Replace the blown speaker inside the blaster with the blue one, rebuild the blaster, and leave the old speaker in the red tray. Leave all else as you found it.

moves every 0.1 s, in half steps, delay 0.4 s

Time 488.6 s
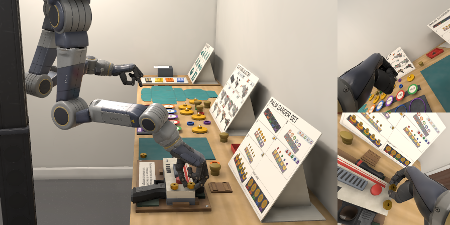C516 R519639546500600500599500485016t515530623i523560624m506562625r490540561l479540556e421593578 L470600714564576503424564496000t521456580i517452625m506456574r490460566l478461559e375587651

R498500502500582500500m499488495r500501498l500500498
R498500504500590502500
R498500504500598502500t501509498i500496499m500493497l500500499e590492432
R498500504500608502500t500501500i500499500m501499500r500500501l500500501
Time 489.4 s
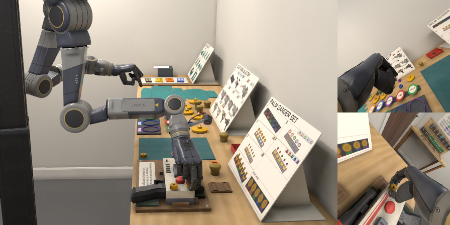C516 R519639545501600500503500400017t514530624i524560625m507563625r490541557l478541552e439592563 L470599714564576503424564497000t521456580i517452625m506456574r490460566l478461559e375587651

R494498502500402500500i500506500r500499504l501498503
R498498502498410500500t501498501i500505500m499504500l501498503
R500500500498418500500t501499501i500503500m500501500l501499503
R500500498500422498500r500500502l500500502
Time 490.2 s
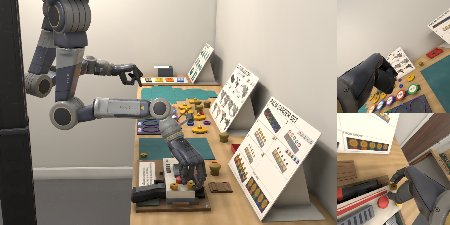C516 R519639546499600501581501441031t515524624i523570625m506571625r490540562l479539556e421593578 L470600714564576503424564496000t521456580i517452625m506456574r490460566l478461559e375587652

R498500500500406500500
R498500500500396500500l500500501
R500498500502388500500e560490406
R498498500502382500500t500505500i500496500m500495500
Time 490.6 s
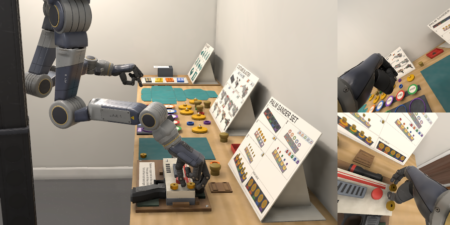C516 R519639546499600500600501504031t515524624i523570625m506570625r491540565l479539559e424593575 L470600714564576503424564496000t521456580i517452625m506456574r490460566l478461559e375587651

R496500498500380500500t500501500
R498498500500380500500m500495500
R498498502500380502500i500496500m500496500
R496498502500396502500m500497500
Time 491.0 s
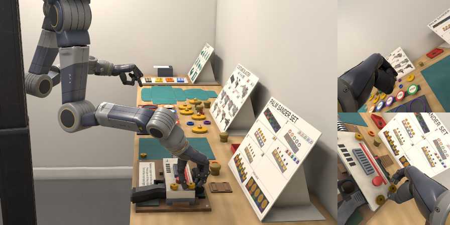C516 R519639546500600500565500576030t515524625i523570625m506569625r491540565l478539560e437591557 L470600714564576503424564496000t521456580i517452625m506456574r490460566l478461559e375587652

R496496500500440500500i500496500
Rt500505499i501500500
R494498500t501512497i500497499m500496498r500501498l501500498
Rt501519495i499494498m500492497r500500497l501500497
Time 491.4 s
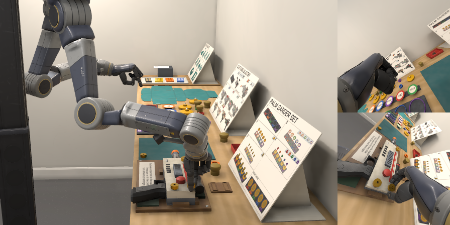C516 R519639546500600500492500600025t515524625i523565625m506564625r491540565l478539560e455581541 L470600714564576503424564497000t521456580i517452625m506456574r490460566l478461559e375587651

Rt502521494i499493498m500492497
Ri499493498r499500497l501500497
R498498504500526502500m499493497r499500497
R498498504500574502500l500500498
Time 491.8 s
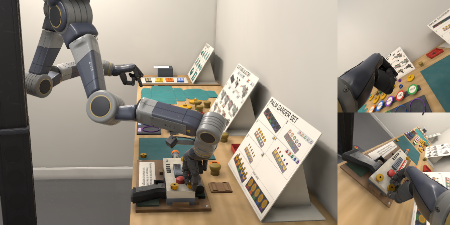C516 R519638545501600500476500597019t515528624i524562625m506561624r491540565l479539559e457579541 L470600714564576503424564497000t521456580i517452625m506456574r490460566l478461559e375587651

R496498504500608500500r500501497l500500498e412552550
R494498504500620498500t503519494l500500498
R496498504500622500500
R496500506500622500500r500501498l500501498
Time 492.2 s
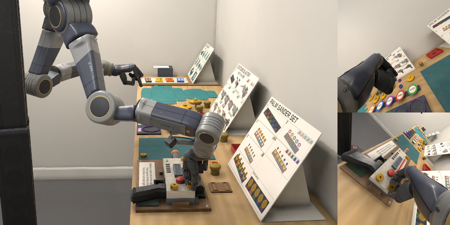C516 R519639545500600500501500600016t514529624i524561624m506559624r490540561l479539555e452583543 L470600714564577503424564497000t521456580i517452625m506456574r490460566l478461559e375587651

R496500506500618500500
R496498506500610500500
R496498506500602500500t505519494r500501499l500501499
R496498506500592498500
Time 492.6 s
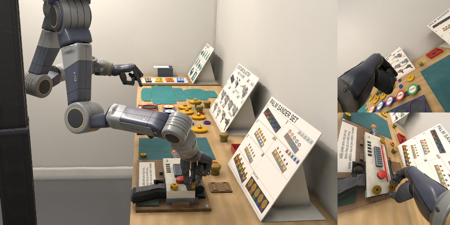C516 R519639545500600500579500562016t513529624i523561624m506559624r490541558l479539553e434592562 L470599713564576503424564497000t521456580i517452625m506456574r490460566l478461559e375587651

R498498506500582498500
R498498508500578498500
R498500508500578500500
R500500508500578500500t505517495i498491498m500491497r499501499l500501499
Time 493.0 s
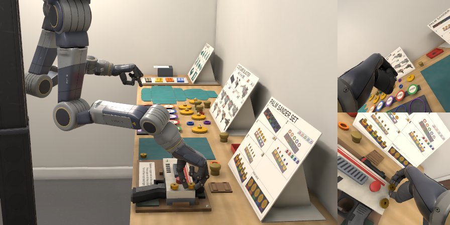C516 R519639545499600500600501498016t513530624i524562625m506560624r490542557l478541552e423593577 L470600714564576503424564496000t521456580i517452625m506456574r490460566l478461559e375587651

R500500508500578500500
R500500508500584498500
R500500506500592498500e566498436
R500500506500602500500t502508498i500495498m500495498
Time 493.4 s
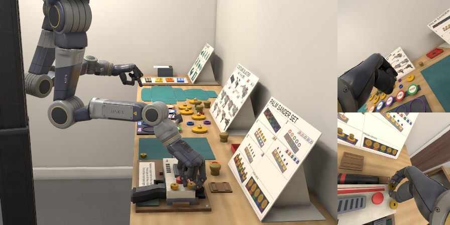C516 R519639545499600500582501443016t513531623i524562625m506561624r490542557l478541551e422593576 L470600714564576503424564497000t521456580i517452625m506456574r490460566l478461559e375587651

R500500504500612500500t499500500i500499500m500499500
R502498506500564500500t499498500i500501500m500502500
R502500504500470502500t500497500i500503500m500503500
R498500502502410500500t501496500i500504500m500503500
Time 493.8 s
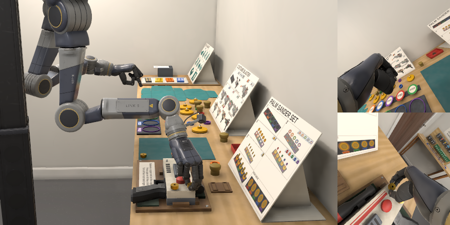C516 R519639545500600500530500405016t515531624i523563626m506561625r489543556l478542550e435592564 L470599714564576503424565497000t521456580i517452625m506456574r490460566l478461559e375587651

R494496504502400498500t501495500i500505500m500505500r500499502l501499502
R496496504500406498500t500495500m501506500r501496504l501498503
R500498502498414498500t501497500m501505499r500499505l500499504
R502498500498420498500r500499503l500499503
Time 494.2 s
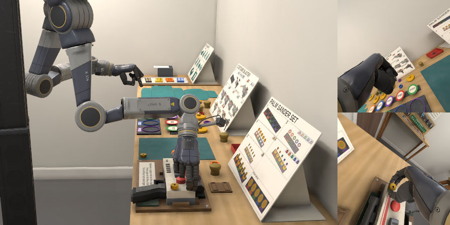C516 R519639545499600500515500401021t514529624i523565625m506564625r489543556l478542550e434593564 L471600714564577503423564496000t521456580i517452625m506456574r490460566l478461559e375587651

R500498498500422498500m501500500r500501505l501499506
R498498496500424498500m500499501
R498496496500424498500
R498496498500422498500r500500502
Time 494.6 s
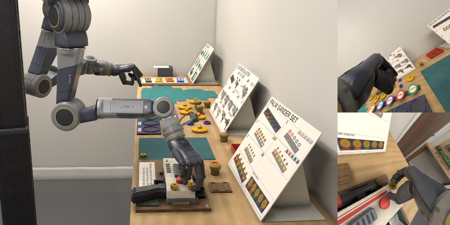C516 R519639546499600500579501438032t515524624i523570626m506571625r490541560l478540554e422593577 L470600714564576503424564496000t521456580i517452625m506456574r490460566l478461559e375587652

R498500498500414498500
R498500500500404498500r500499501
R500498500500396500500r500499501
R500498500500388500500e562486400
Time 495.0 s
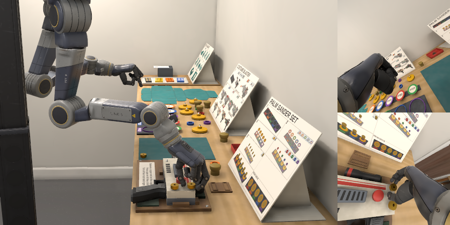C516 R519638546499600500599501484032t515524624i523570626m506570626r490541564l479539559e423593577 L470600714564576503424564496000t521456580i517452625m506456574r490460566l478461559e375587651

R498498500502382500500t500504501i500494500m500494500
R494500498500380502500t500499501
R496500500500380502500i500494499m500494499
R498498500500380500500t500504499m500498499
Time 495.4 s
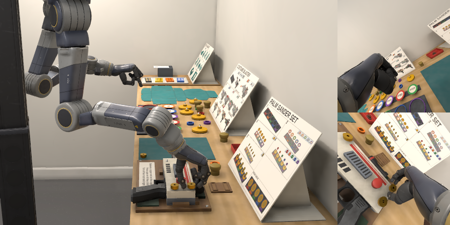C516 R519639546500600499584500555032t515524624i523570626m506570626r490540566l479539559e434592561 L470600714564576503424564496000t521456580i517452625m506456574r490460566l478461559e375587652

R498496500500426500500t501511498i500496499m500496499r500500499l500500499
R496498500500520502500t500504499i500499500m500498500r500500501l500500501
R494500502500592502500i500501500m500501500
R492498502500616500500t501507498i500498499m500498499r500500499l500500499
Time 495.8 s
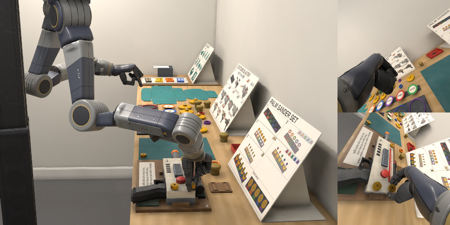C516 R519639546501600500498500600025t515524625i523563625m506564625r490540566l479539559e452582542 L470600714564576503424564497000t521456580i517452625m506456574r490460566l478461559e375587651

R494498502500620498500t503516496i499494498m500495497r500500497l500500497
R498498502500622500500t503520495i499492498m499492497l501500497
R498498502500618500500r500500497l501501497
R498498502500612500500t503518495i499493498m499491497r500500497
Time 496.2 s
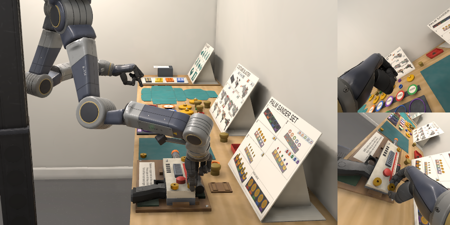C516 R519639545500600500541500591021t514527624i523563625m506563625r490540566l479539560e442588550 L470599713564576503424564497000t521456580i517452625m506456574r490460566l478461559e375587651

R498498504498604500500l500500498
R498498502498594498500i499492498r500500497l500500498
R498498502500584498500l500500498
R498498502500578500500
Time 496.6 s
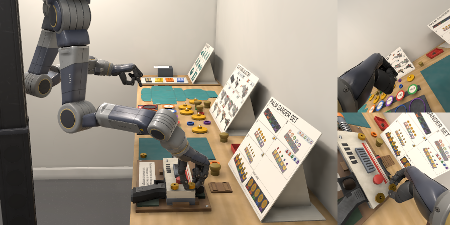C516 R519639545499600501596501527016t513530624i523561625m505562625r490540562l479540556e428593571 L470600714564576503424564496000t521456580i517452625m506456574r490460566l478461559e375587651

R498500504500578500500t504516495m500490496r500501497l500501498
R498500504498578500500
R498500504498578500500
R498500504500582500500i498492497r500501499l500501499
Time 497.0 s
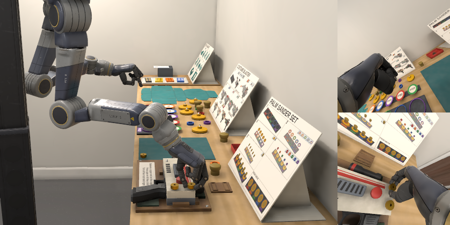C516 R519639545499600501595501470016t513531624i524561625m505563625r490540560l479540554e421593578 L470600714564576503424564496000t521456580i517452625m506456574r490460566l478461559e375587651

R498498504500590500500e560500438
R498500504500598500500t502510497i499495498m500494497
R498500502500608500500t500501500i500499500m500498500l500499500
R498498504498578500500t499499500i500501500m500501500r500499500
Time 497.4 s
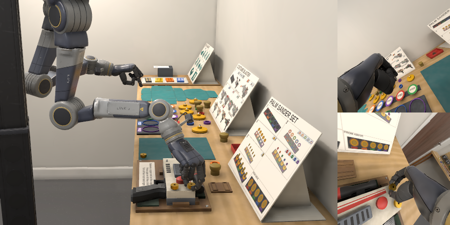C516 R519639545500600501557501418016t513531624i524561625m505563625r490541557l478541552e425593572 L470600714564576503424564496000t521456580i517452625m506456574r490460566l478461559e375587651

R498498504498490500500t500497500i500502500m500502500
R496500502502418500500t500496500i500503500m500503500
R494498502502400500500t501494500i500506500m500505500r500500502l501500502
R496496502500404498500t501493501i500506500m501505500r500500504l501499503
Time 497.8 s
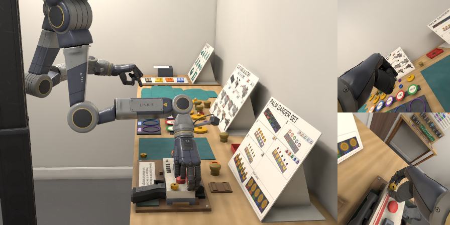C516 R519639545500600500492500400018t513531624i524563625m505564626r490541557l478541552e443591561 L470600714564576503424564497000t521456580i517452625m506456574r490460566l478461559e375587651

R500496502498412498500m501503500r500499504
R500498500498418498500t501499500r500500506l500499505
R500498496498422498500
R500498496498424496500t500501500
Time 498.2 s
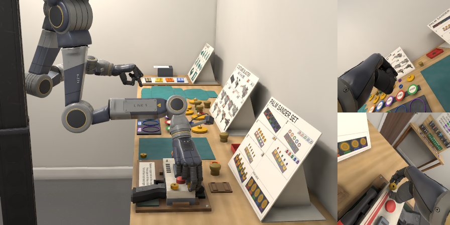C516 R519639546499600502554502416029t514525624i524568625m505569625r491541559l479540553e426593571 L470599714564576503424565496000t521456580i517452625m506456574r490460566l478461559e375587651

R498498496500424496500r499500502l500500502
R496498498500424498500
R498498498500418500500
R498498500500406500500r500500501
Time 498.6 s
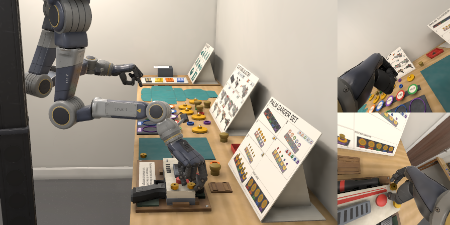C516 R519639546499600500592501461031t515524624i524570625m506570625r491540564l478539558e421593578 L470600714564576503424564496000t521456580i517452625m506456574r490460566l478461559e375587652

R500498500500396500500e548496422
R500498500500388500500
R496500496500384500500t500505500i500496500m500495500
R496500500502380500500
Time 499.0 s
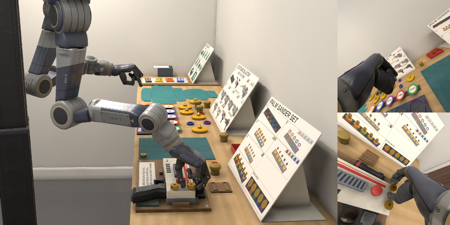C516 R519639546499600500597501523031t515524624i524570625m506570625r490540566l478539559e427593572 L470600714564576503424564496000t521456580i517452625m506456574r490460566l478461559e375587652

R496498500500380502500i500496500m500495500
R498498502500380502500t500499500i500496500m500495500
R498498502500396500500t500501500i500498500m500499500
R498496502500440500500t500507499i499499500m500498499r500500499
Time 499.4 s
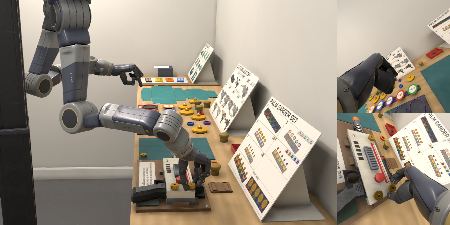C516 R519639546500600500546500589026t515526625i524567625m506567625r490540566l478539559e441589551 L470600714564576503424564497000t521456580i517452625m506456574r490460566l478461559e375587652

Rt501515496i499496498m500495497r500500497l501500498
Rt501522493i498492497m499491496
Rr500500497l501501497
R496498504500516500500r500500497e488504496
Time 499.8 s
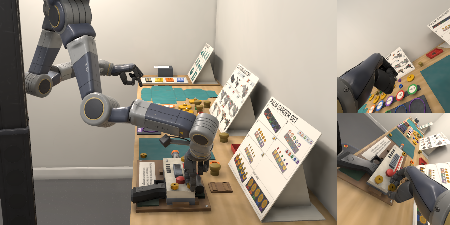C516 R519639546500600500477500597023t516527625i524564625m506563625r490540566l478539559e457579540 L471600714564577503424564497000t521456580i517452625m506456574r490460566l478461559e375587651

R496498504500560500500i499493498l501500498
R496496504500600500500t502519494r500500497l500500498
R496496504500618500500t503519494l500500498
R496496506500622500500
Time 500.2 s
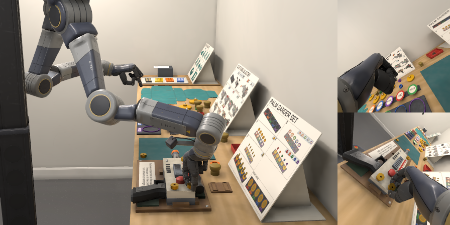C516 R519639545500600500477500597017t515530624i523563624m505560623r490540563l479540557e456579539 L470599713564576503424564497000t521456580i517452625m506456574r490460566l478461559e375587651

R496496506500622500500t505519494r500501497l500501498
R498498506500620500500
R498498504500616500500
R496496506500608498500t506519494r500501498l500501498
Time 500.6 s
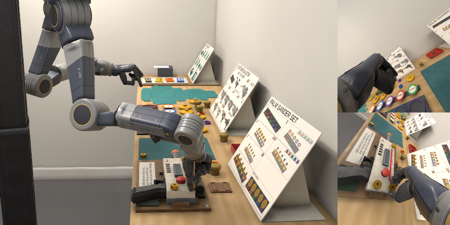C516 R519639545500600500557500582016t513530624i523562624m505560624r490540560l479540554e438590553 L470599713564576503424564497000t521456580i517452625m506456574r490460566l478461559e375587651

R496496506500596498500
R498496506500586498500
R498496506500580498500i499492498r499502499
R498496506500578500500
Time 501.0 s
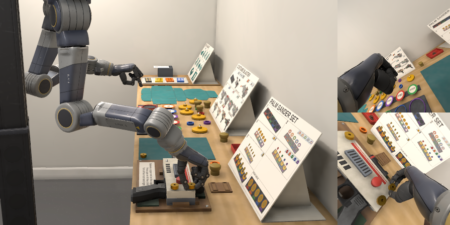C516 R519639545499600500598501520016t513530624i523562624m505560624r490541557l478541552e425593574 L470600714564576503424564496000t521456580i517452625m506456574r490460566l478461559e375587651

R500498506500578500500
R500498506500578498500
R500498506500582498500
R502498506500588500500e560502432
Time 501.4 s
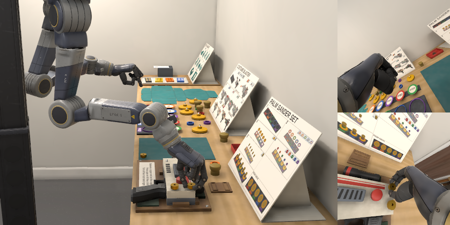C516 R519639545499600500591501458016t514532624i523563625m505561624r490542556l478542551e421593578 L470600714564576503424564497000t521456580i517452625m506456574r490460566l478461559e375587651

R502498504500596500500t504511497i499494498m500495498
R500498502500608500500t501502500i500498500m500498500
R500496504498586500500t500499500i500501500m500501500
R500498504500500500500t500498500i500502500m500503500
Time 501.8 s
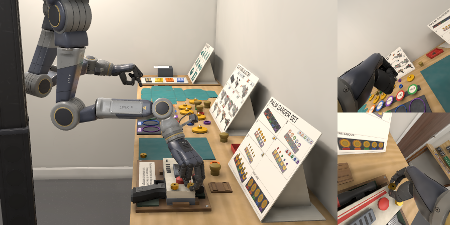C516 R519639545500600501551501414016t514532624i524564625m505562624r489543556l478542551e428593568 L470600714564576503424564496000t521456580i517452625m506456574r490460566l478461559e375587651

R498498502502424500500t500496500i500503500m500503500
R496496502500402498500t499495500i500504500m500503500
R498498502500404498500m500503500
R500498500500410498500i500501500
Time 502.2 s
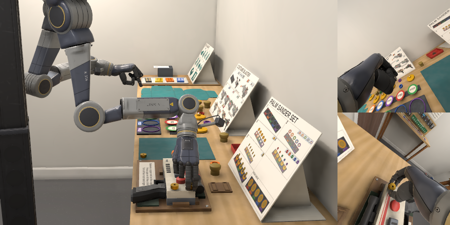C516 R519639546499600500500500400019t515531624i524565625m505564624r489543556l478542551e441591561 L471600714564577503424564496000t521456580i517452625m506456574r490460566l478461559e375587652

R500498500498418496500
R500498498498422496500
R500496498500424498500
R498496496500424498500m500499500
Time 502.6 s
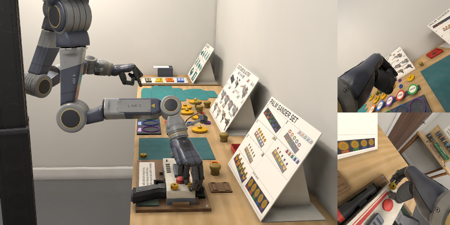C516 R519639546498600501559502420027t514526624i524569625m505568625r489543556l478542551e424593573 L470599714564576503424565496000t521456580i517452625m506456574r490460566l478461559e375587651

R498496496498424498500t501499500m501500500r500498504l500498504
R498498498500418498500t501498500i500501500m501501500l500499503
R498500500500404500500r500498507l501498506
R498500500500394500500m501501500r500500504e548496418
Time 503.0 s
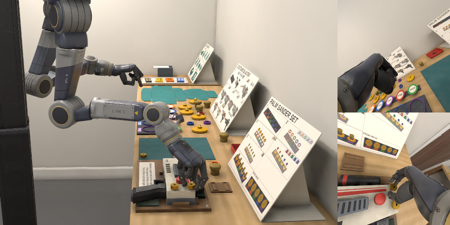C516 R519639546499600501596501473027t514526624i524568625m505568624r489543556l478542551e422593578 L470600714564576503424564496000t521456580i517452625m506456574r490460566l478461559e375587652

R498498498500386500500m500501500r500500502l500500503
R496500496500382500500t500504501i500496500m500497501r500499504l501500503
R498498500502380500500
R496498502502380502500i500496500l501499502
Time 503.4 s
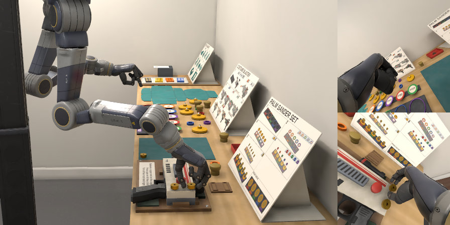C516 R519639546500600499595500532030t515524624i524569625m506569624r490541561l478540555e429593567 L470600714564576503424564496000t521456580i517452625m506456574r490460566l478461559e375587652

R496498502500380502500t500500499i500495500m500495500
R498498502500410500500t500506498i499499499m500498499
R498498500500500500500t501512497i499497499m500496498r500501498l500500498e500496494
R496498502500582502500t501519495i499495498m500495497r500500497l501500497e432540534
